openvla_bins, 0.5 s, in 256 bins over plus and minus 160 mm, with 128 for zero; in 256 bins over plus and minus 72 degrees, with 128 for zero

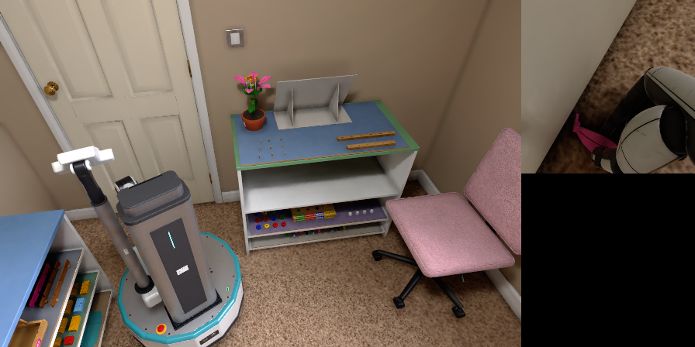R -881 308 2304, -57 36 74, 82 19 54, 7, tips 21 46 177, 22 87 178, 9 62 106, -16 57 94, -31 56 84. Base. Camera 1766, -4 -74 -67

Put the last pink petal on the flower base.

127 129 129 128 128 128 0 128 132 128 128 124 128 128 128 128 128 128 128 128 128 128 128 128 128
